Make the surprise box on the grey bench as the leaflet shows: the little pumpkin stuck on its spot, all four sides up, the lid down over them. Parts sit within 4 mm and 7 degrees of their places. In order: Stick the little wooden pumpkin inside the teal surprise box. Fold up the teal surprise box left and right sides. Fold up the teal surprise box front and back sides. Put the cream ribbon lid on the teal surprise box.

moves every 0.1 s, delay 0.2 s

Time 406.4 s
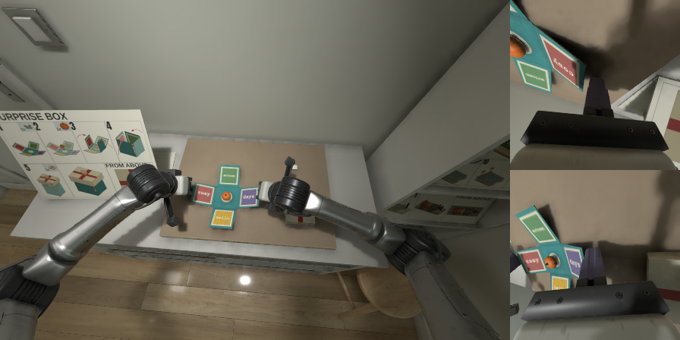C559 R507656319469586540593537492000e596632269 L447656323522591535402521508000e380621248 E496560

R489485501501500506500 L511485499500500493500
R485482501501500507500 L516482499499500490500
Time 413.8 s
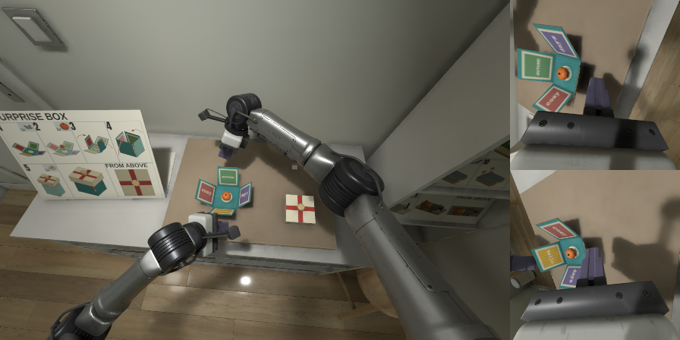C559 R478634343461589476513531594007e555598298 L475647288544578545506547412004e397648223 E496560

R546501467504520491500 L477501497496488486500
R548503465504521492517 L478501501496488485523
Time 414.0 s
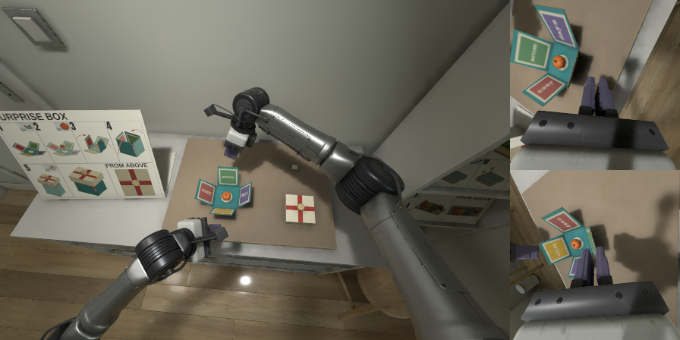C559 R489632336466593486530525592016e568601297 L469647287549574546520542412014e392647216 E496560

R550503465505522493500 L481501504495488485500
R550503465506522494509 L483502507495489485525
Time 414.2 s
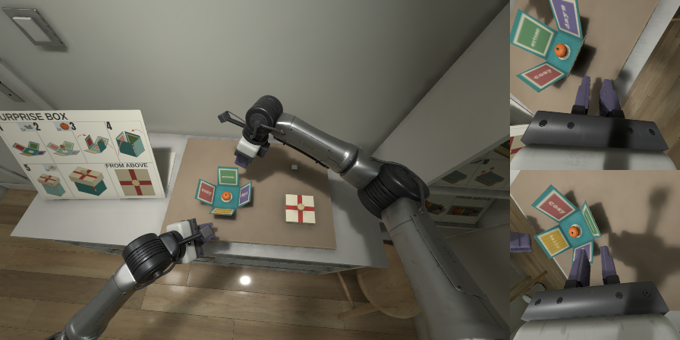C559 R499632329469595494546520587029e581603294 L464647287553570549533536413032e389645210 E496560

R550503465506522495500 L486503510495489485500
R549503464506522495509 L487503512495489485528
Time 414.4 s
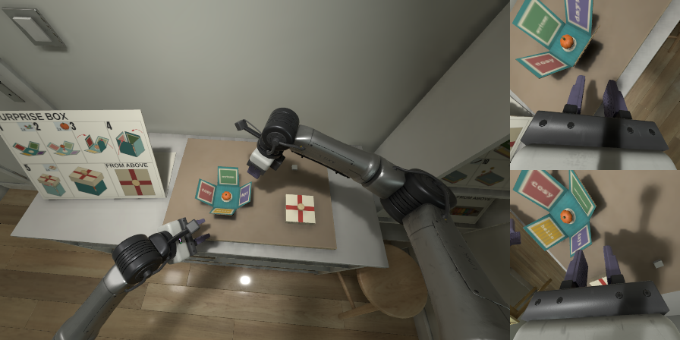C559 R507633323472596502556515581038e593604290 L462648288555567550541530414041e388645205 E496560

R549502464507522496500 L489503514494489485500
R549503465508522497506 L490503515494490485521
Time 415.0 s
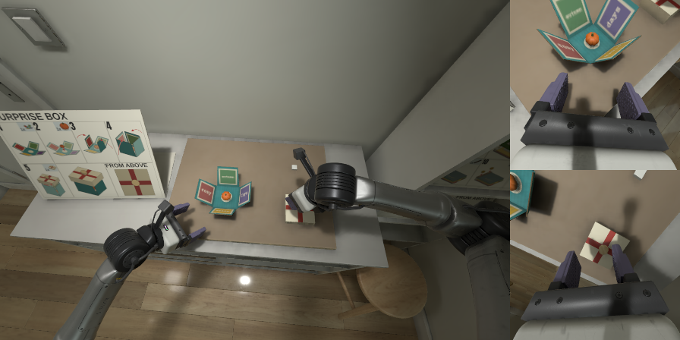C559 R535638304484595527587501549052e620606271 L456650296564555554563504422083e391647201 E496560

R500513503 L498500504500498498500
hold
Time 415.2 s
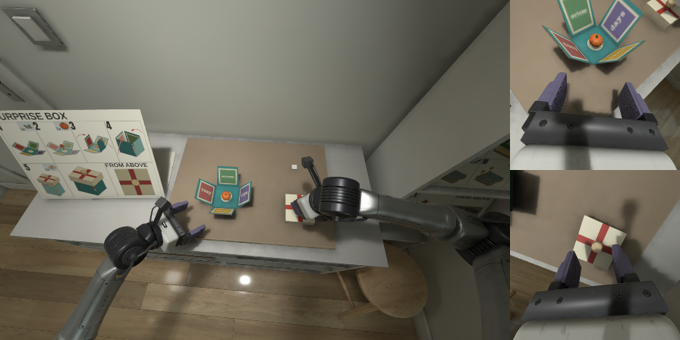C559 R536644304485594529589500546052e621608269 L455650298564553555565500424083e392647201 E496560

R500501499
hold
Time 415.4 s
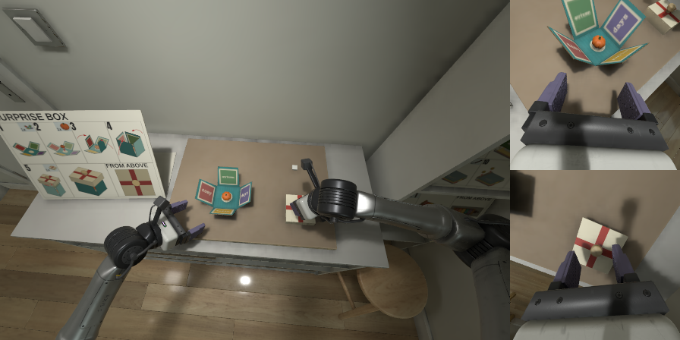C559 R536644304485594529589500546052e621609268 L455650298564553556565500424083e392647201 E496560

hold
hold
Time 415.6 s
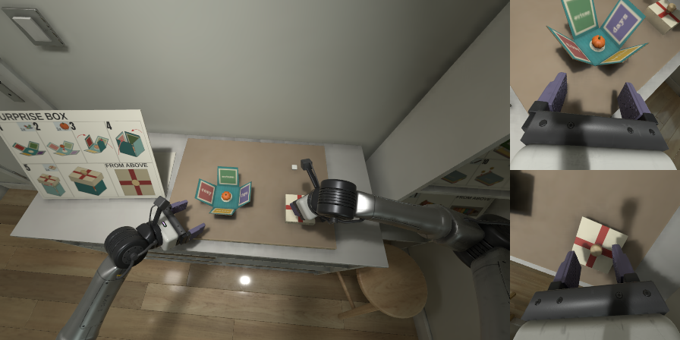C559 R536644304485595529589500546052e621609268 L455650298564553556565500424083e392647201 E496560

R499507502500500500495
R498515505500500500482
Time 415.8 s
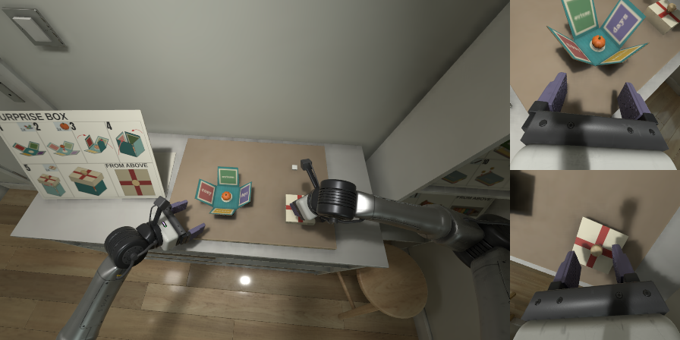C559 R536644304485594529589500546052e621609268 L455650298564553556565500424083e392647201 E496560

R497518506
R497516505
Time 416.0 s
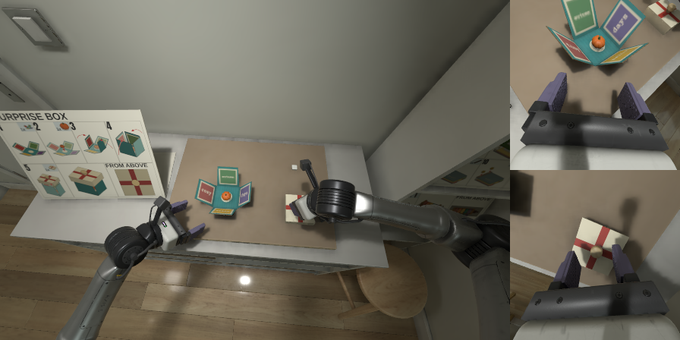C559 R535648305485595529589500546046e621610268 L455650298564553556565500424083e392648201 E496560

R499510503
R500504501
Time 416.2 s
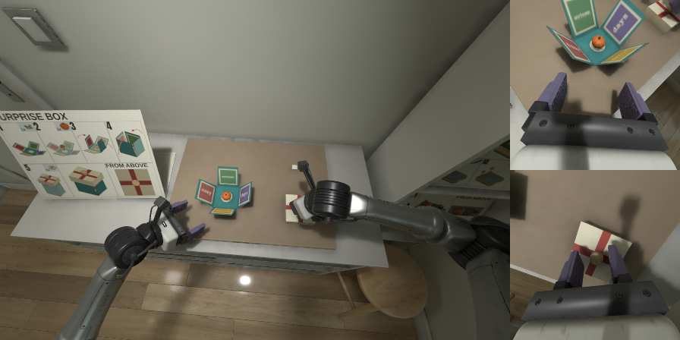C559 R535651306485595529589500546034e620612268 L455650298564553556565500424083e392647201 E496560

hold
R500500500500500500466
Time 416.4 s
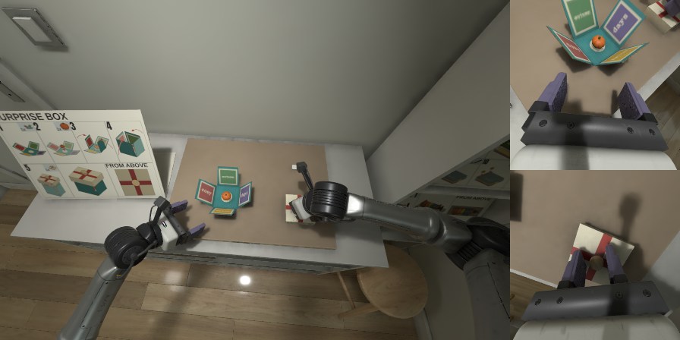C559 R535652306485595529589500546034e619612268 L455650298564553556565500424083e392647201 E496560

hold
hold
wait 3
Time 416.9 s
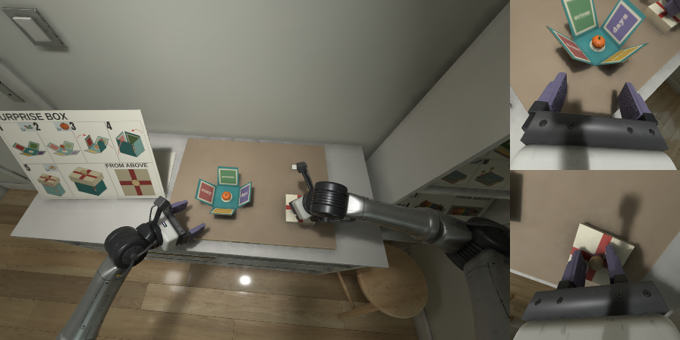C559 R535652306485595529589500546034e619612268 L455650298564553556565500424083e392647201 E496560

hold
hold
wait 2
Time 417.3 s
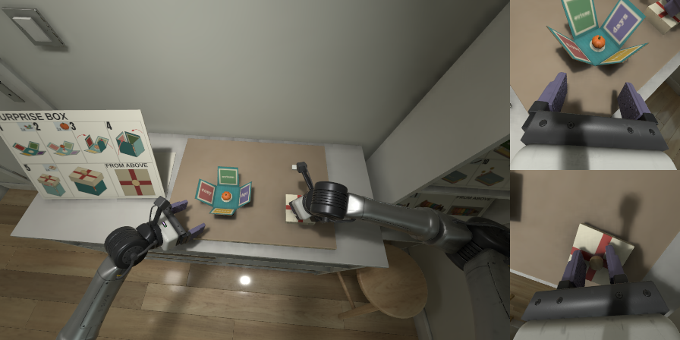C559 R535652306485595529589500546027e619612268 L455650298564553556565500424083e392647201 E496560

hold
hold
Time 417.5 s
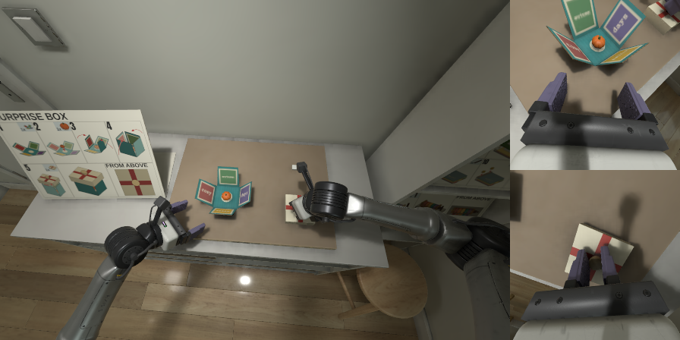C559 R535652306485595529589500546020e619612268 L455650298564553556565500424083e392647201 E496560

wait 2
R499492500
R498482501
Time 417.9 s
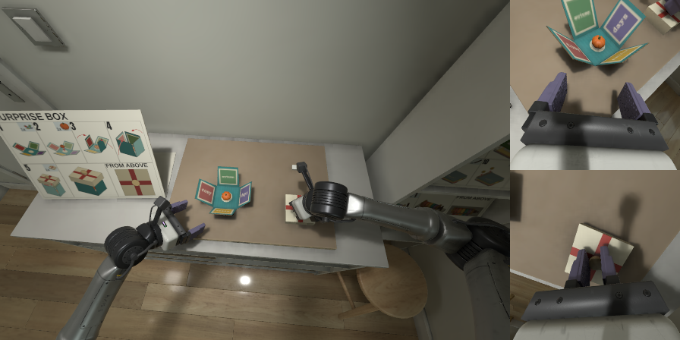C559 R535652306485595529589500546020e619612268 L455650298564553556565500424083e392647201 E496560

R494468504499500501500
R488459508498500502500
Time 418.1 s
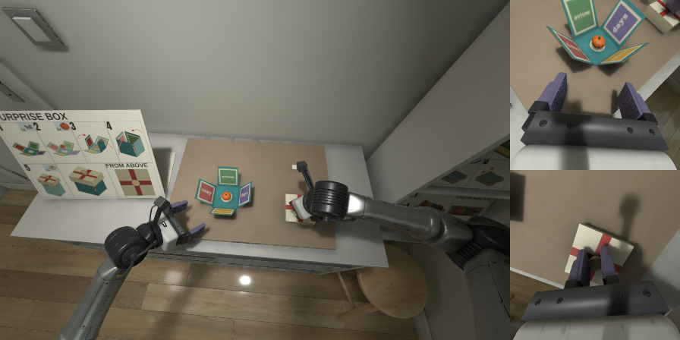C559 R534648307485594529589500546020e619611269 L455650298564553556565500424083e392647201 E496560

R474462516495500506500
R460473523491500510500
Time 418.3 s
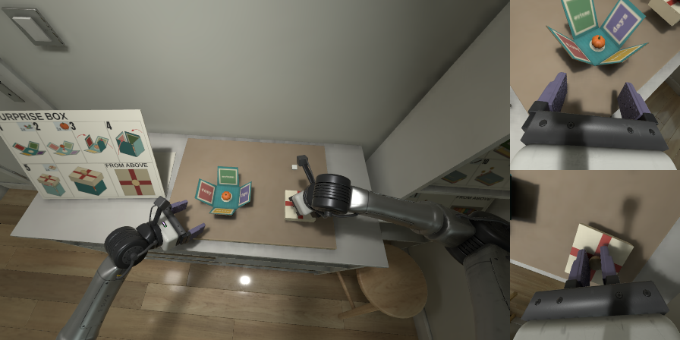C559 R531637309482595527589503546020e617608272 L455650298564553556565500424083e392647201 E496560

R451482527489500512500
R449486529489500513500
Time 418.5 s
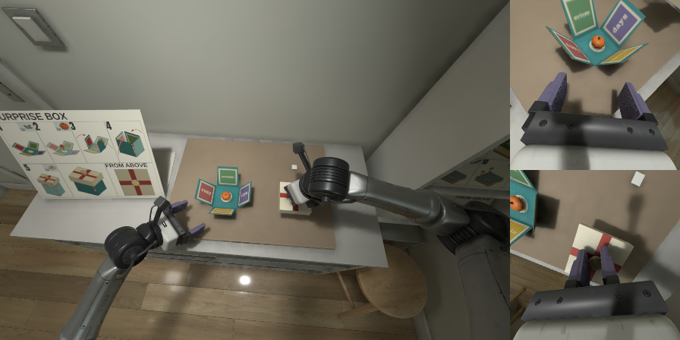C559 R524633313477595521588511545020e611608278 L455650298564553556565500424083e392648201 E496560

R449488529489500514500
R450490529490500513500
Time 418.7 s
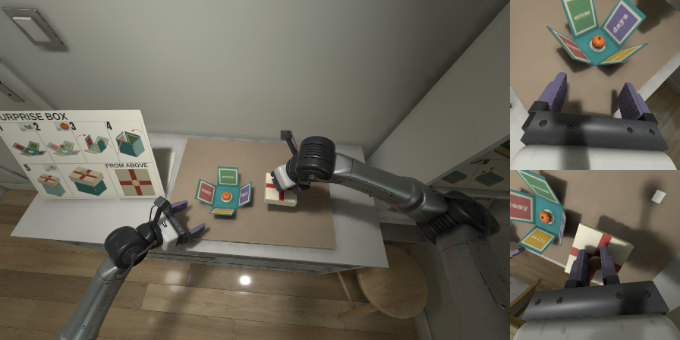C559 R511630321466593511586527544020e601608284 L455650298564553556565500424083e392648201 E496560

R455498526491500511500
R462507522493500509500
